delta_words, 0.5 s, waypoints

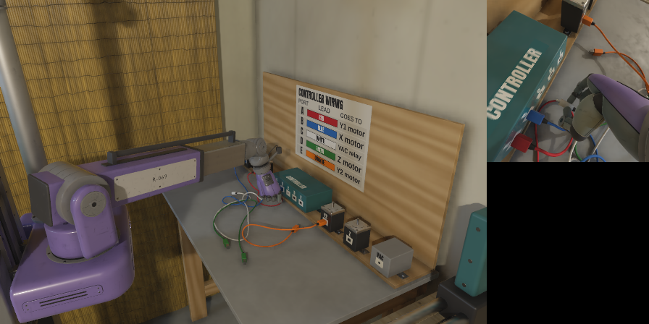R 91 676 1237, 7 83 55, 36 50 -79, 0, tips 18 37 103, 19 59 104, 7 33 73, -8 29 66, -17 31 58. Base. Camera 716, -2 39 92, 100 4 0

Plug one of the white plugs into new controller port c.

R right 22 down 8 away 9 ccw 2 tipleft 1t500502498i501495498m500500500r500500498l501500501 B500500500
